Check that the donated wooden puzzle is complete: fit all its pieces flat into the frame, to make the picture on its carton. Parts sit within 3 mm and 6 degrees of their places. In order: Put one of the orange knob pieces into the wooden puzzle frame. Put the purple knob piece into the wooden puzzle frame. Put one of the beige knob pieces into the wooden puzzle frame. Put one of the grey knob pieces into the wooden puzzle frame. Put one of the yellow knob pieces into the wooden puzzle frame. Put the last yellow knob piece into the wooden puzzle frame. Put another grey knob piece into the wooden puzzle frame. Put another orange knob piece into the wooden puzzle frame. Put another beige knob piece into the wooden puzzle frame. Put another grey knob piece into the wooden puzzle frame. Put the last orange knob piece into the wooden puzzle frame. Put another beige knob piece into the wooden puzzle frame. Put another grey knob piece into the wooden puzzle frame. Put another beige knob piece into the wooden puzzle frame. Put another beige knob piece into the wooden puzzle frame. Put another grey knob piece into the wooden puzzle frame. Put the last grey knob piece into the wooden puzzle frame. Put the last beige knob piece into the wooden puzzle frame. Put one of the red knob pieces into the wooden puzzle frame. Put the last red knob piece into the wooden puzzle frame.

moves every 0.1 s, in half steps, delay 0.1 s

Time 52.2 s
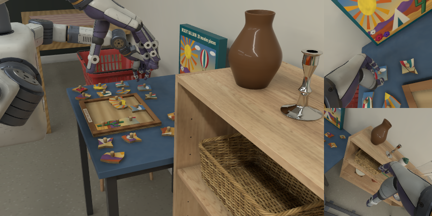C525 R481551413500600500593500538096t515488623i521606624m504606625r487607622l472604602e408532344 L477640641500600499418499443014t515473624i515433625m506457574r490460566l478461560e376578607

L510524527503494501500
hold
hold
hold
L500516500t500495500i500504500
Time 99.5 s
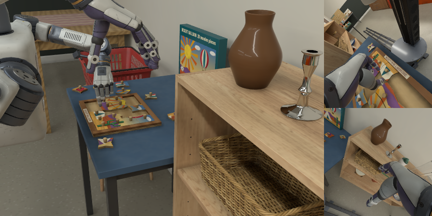C525 R481551413500600500593500538096t515488623i521606624m504606625r487607622l472604602e408532344 L440639572500600500482500598014t515474624i516433625m506456572r490460565l478461559e361574605

L601496599500392500500m500500502
L603500600502390499500
L603500600502388499500
L601500596502392499500e542498509
L598502596501394497500e555498507
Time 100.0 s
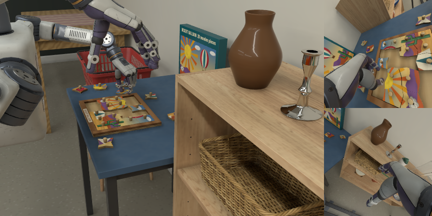C525 R481551413500600500593500538096t515488623i521606624m504606625r487607622l472604602e408532344 L464637595499600500413499549014t515474624i516433625m506456574r490460566l479461559e365574606

L596514593503398498500e569498507
L588530584503406498500
L570538567503426498500
L547536543503450498500
L524524522502474499500
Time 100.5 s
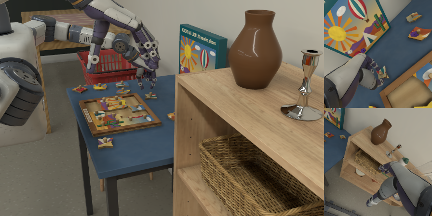C525 R481551413500600500593500538096t515488623i521606624m504606625r487607622l472604602e408532344 L484641616500600499404499474014t515474624i516433625m506456574r490460566l479461559e380575607

hold
L501502502
hold
hold
L500518500t500495500i500504500
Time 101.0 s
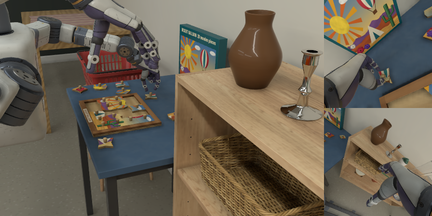C525 R481551413500600500593500538096t515488623i521606624m504606625r487607622l472604602e408532344 L487644619500600500407500463014t515474624i516433625m506456574r490460566l479461559e384576607

L500532500
L500534500t500495500i500505500
L500522500t500496500i500505500
Lt500496500i500505500
Lt500496500i500505500
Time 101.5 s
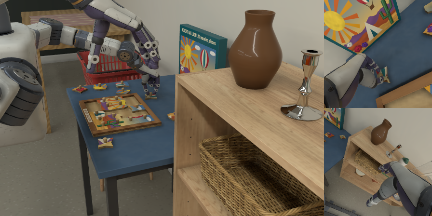C525 R481551413500600500593500538096t515488623i521606624m504606625r487607622l472604602e408532344 L488649619500600500407500463006t515468624i516438626m506456574r490460566l479461559e385578607

Lt500495500i501505500
Lt500497499i500503499
L500502500t501493497i501507497m500500498r500499498l500500499
L500500500t501492497i501509497m500500497r500500497l500500497
L500488500t501491497m500500497r500500497l501500497
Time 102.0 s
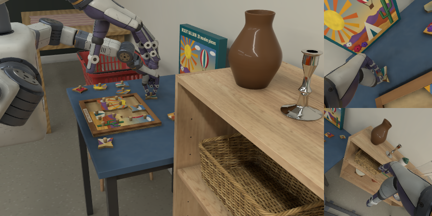C525 R481551413500600500593500538096t515488623i521606624m504606625r487607622l472604602e408532344 L487650619500600500407500463002t515465624i516442626m506456574r490460566l479461559e385578607

L498474497m500500497r500500497
L494458483500498500500m500500497r500500497l501499498
L484450460500494500500m500500497r500500497l500500498
L471448426500490500500
L457456397501488502500m500500497r500499497l500500498
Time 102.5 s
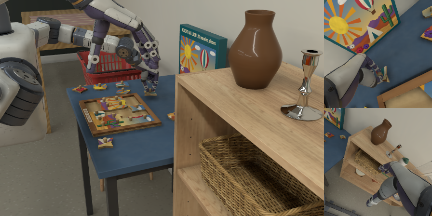C525 R481551413500600500593500538096t515488623i521606624m504606625r487607622l472604602e408532344 L486643615500600500408500461001t515465624i516442626m506456569r490460561l479460555e382576607

L451472377500486500500
L449488374500486500500e486494500
L449500374498486501500i501509497m500500497r500499498l500499498
L451502377499486503500
L453508380499486503500
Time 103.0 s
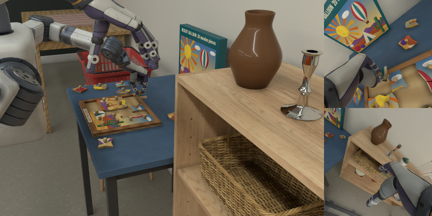C525 R481551413500600500593500538096t515488623i521606624m504606625r487607622l472604602e408532344 L475637589501600500413501452001t515465624i516442626m506455565r490459558l478460552e377575607

L456514392500488500500m500500499r500499499l500499499
L468524418498490501500
L478534445498494501500
L491532475
L496526491
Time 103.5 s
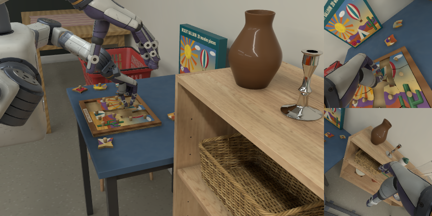C525 R481551413500600500593500538096t515488623i521606624m504606625r487607622l472604602e408532344 L467641566501600500417500443001t515465624i516442626m506455563r490458556l478458551e384579607

hold
hold
hold
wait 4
L501500502
hold
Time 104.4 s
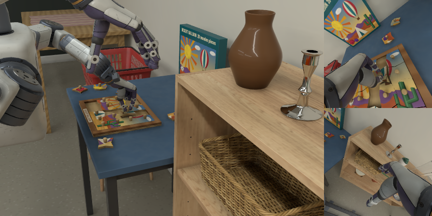C525 R481551413500600500593500538096t515488623i521606624m504606625r487607622l472604602e408532344 L466644565500600500417500444001t515465624i516442626m506455563r490458556l478458551e385580607

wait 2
L499500498500502500500
L499502498500504500500
L499508498
L499514498
L498514497
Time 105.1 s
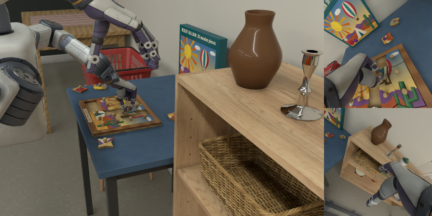C525 R481551413500600500593500538096t515488623i521606624m504606625r487607622l472604602e408532344 L466644565500600500416500445001t515465624i516442626m506455563r490458556l478458551e384580607

L497512495500502500500
L499510496
L499510498e504496499
hold
L500502500
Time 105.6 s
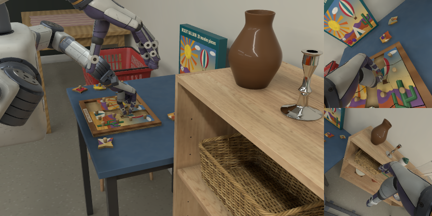C525 R481551413500600500593500538096t515488623i521606624m504606625r487607622l472604602e408532344 L466647564500600500416500446001t515465624i516442626m506455563r490458556l478458551e385581607

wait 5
L502502499t500492498i502509497r499499500
hold
hold
hold
Lt500496499i500504499
L500500500t500500499i499500500
Lt500502500i500498500
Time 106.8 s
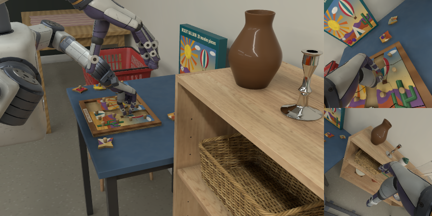C525 R481551413500600500593500538096t515488623i521606624m504606625r487607622l472604602e408532344 L466648564500600500416500446002t515466624i516442626m506455563r489457556l478458551e385580607

L500498500t500504500i500496500
Lt500508500i500491499m500500502r500501502l500501501
L500494500t500506500i499492500m500501505r500500504l501502505
L500482500i499495500m500501504r500501504l501501504
L503468501m500501507r501503504l501502503
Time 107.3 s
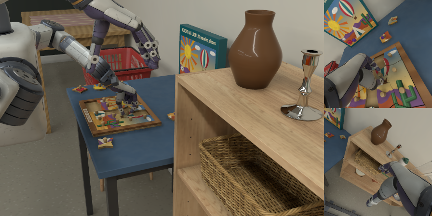C525 R481551413500600500593500538096t515488623i521606624m504606625r487607622l472604602e408532344 L466647564500600500416500446014t515473624i515433625m506456567r490458559l478460554e385580607

L521456499500502500500r501502504l500501504
L548456497500504500500m500500505r500501505
L591464493500506500500l500499503
L629476490500508500500l501500502e609492481
L650486488500510500500
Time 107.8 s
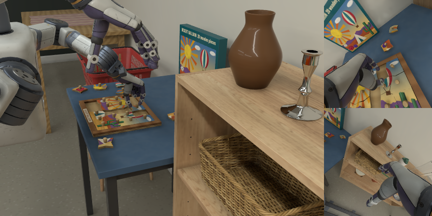C525 R480551413500600500593500538096t515488623i521606624m504606625r487607622l472604602e408532344 L477638563500600500415500448014t515474624i515432625m507457573r490460565l478461559e391578606

L654494488500510500500
L653498489500510500500
L654500488502510499500e614502447
L653502489502512499500e607504440
L653504489501512497500e607502430
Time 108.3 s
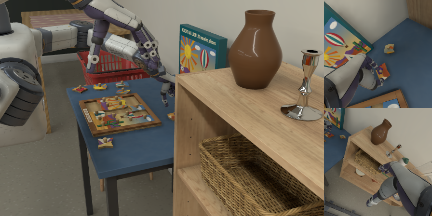C525 R481551413500600500593500538096t515488623i521606624m504606625r487607622l472604602e408532344 L513637561499600500411499455014t515474624i515432625m507457574r490460566l479461560e419578598

L644516490499510498500
L628530491501508497500
L597538494502506499500
L564536496
L531524499501502497500
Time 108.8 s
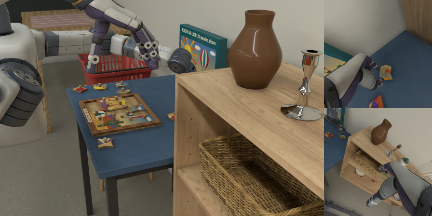C525 R481551413500600500593500538096t515488623i521606624m504606625r487607622l472604602e408532344 L543642559499600500407499462014t515474624i515432625m507457574r490460566l479461560e442581580

L510512501
hold
hold
hold
L500518500t500496500i500505500
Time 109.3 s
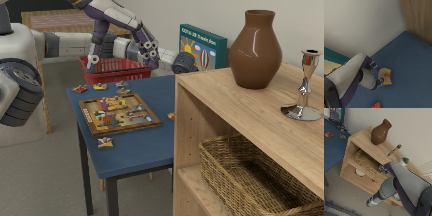C525 R481551413500600500593500538096t515488623i521606624m504606625r487607622l472604602e408532344 L545644559500600500407500463014t515474624i515432625m507457574r490460566l479461560e444583577

L500532500
L500534500t500496500i500505500
L501520502t500496500i500505500
L501508502i500505500
L500504500t500496500i501506500
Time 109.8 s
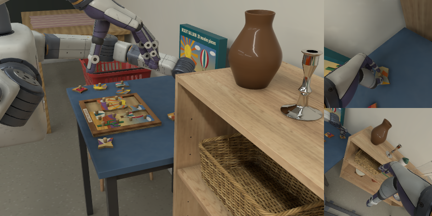C525 R481551413500600500593500538096t515488623i521606624m504606625r487607622l472604602e408532344 L545649559500600500407500463005t515468624i515439626m507457574r490460566l479461560e444586576

Lt500496500i501506500
Lt500501500i500502500
Lt501496499i501505498l500500499
L500500500t501491497i501509496m500500497r500500497l500500497
L498488501l501500497
L496474501500502500500t501490497m500500497r500500497
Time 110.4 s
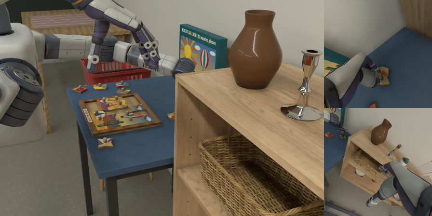C525 R481551413500600500593500538096t515488623i521606624m504606625r487607622l472604602e408532344 L545650559500600500407500463002t515467624i516443625m507457573r490460565l479461558e445586576

L482458505500516500500t501491498m500500497r500500497l501499497e481470529
L459450507500536500500m500500497
L430452517500562500500i501509498m500500497r500500497l500500498
L404458522500584500500m500500497r500499497l500500498e402476588
L392470525500594500500e399482580
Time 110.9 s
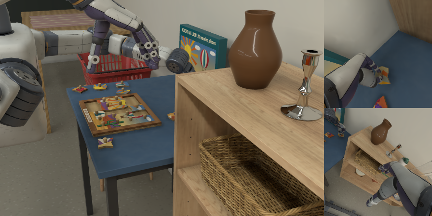C525 R481551412500600500593500538096t515488623i521606624m504606625r487607622l472604602e408532344 L539641560500600500402500482001t515466624i516443626m507456568r490460560l479460554e437581585

L391482523498596501500i502509497m500500497r500499498l500499498
L393496522498596501500
L391500523498600501500
L388502523498602501500m500499498r500499499l500499499e443514525
L380500525498608501500e451506520
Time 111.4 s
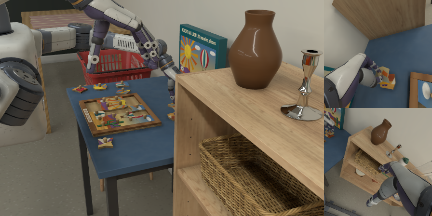C525 R481551413500600500593500538096t515488623i521606624m504606625r487607622l472604602e408532344 L514637565500600501417500555001t515466624i517443626m507456564r490459557l479459552e416581599

L372500526498614501500
L367500527498620501500r499499499
L361500529498624504500
L367504530498620504500e478498507
L375510529499612503500e481492508
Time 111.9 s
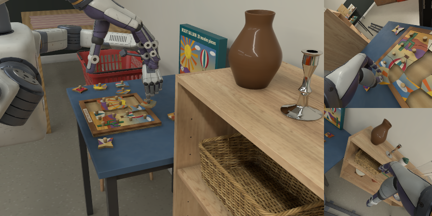C525 R481551413500600500593500538096t515488623i521606624m504606625r487607622l472604602e408532344 L483637571501600501494499600002t515466624i517443626m507455563r490458556l478459551e405583603

L397520522499594503500
L426530515501566504500
L458532508501540504500
L482528505
L494520502
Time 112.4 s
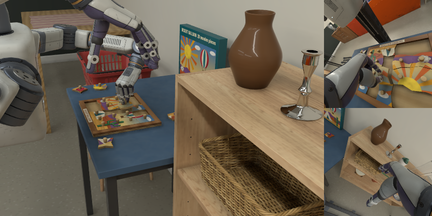C525 R481551413500600500593500538096t515488623i521606624m504606625r487607622l472604602e408532344 L462642576501600500557500582002t515466624i517443626m507455563r490458556l478459551e401583604

L500510500
hold
hold
hold
L502500499500498500500
hold
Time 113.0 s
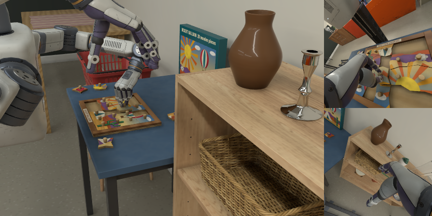C525 R481551413500600500593500538096t515488623i521606624m504606625r487607622l472604602e408532344 L461644576500600500559500580002t515466624i517443626m507455563r490458556l478459551e401584604

L502506499500498500500
L502512499
L501516497
L499512498
L500510500
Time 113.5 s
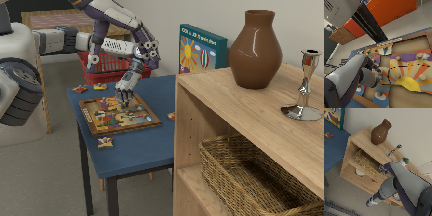C525 R481551413500600500593500538096t515488623i521606624m504606625r487607622l472604602e408532344 L462646576500600500559500581002t515466624i517443626m507455563r490458556l478459551e401584604

L500510500
hold
hold
Lt502491497r500499500
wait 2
Lt501496499i500504499
L500500500t499500500i500499500r500501500
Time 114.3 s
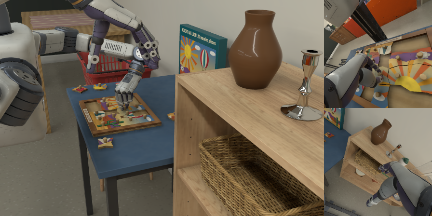C525 R481551413500600500593500538096t515488623i521606624m504606625r487607622l472604602e408532344 L461648575500600500559500581002t516467624i516443626m507455563r490457556l478459551e401585604

L500498500t500502500i500498500
Lt500504500i500496500
L500498500t500509500i499489500m500500502r500501502l500501501
L500494500t500506500i499491500m500503504r500501504l501503503
L500482500t500502500m500501507l501502505
L501468497m500500506r500501506
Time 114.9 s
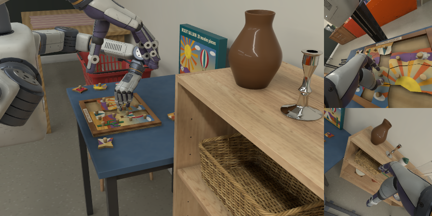C525 R481551413500600500593500538096t515488623i521606624m504606625r487607622l472604602e408532344 L461647575500600500559500581015t515475624i516433626m507457566r490459559l479461553e401585604

L497458481500504500500m499499506l500500502
L491456453500512500500m500500502r500500504l500500502
L484464413500524500500m500500502r500500502e515488497
L478474378500532500500m500500502r500500502l500500502e538492489
L475488359500536500500
